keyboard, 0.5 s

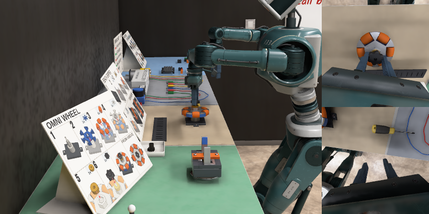R 268 434 2315, 0 100 -1, -35 1 94, 44. L 146 504 2058, 0 100 0, -26 0 -97, 37. Base. Camera 1454, 0 25 97, 100 2 0

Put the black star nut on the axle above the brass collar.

L> e63 x10
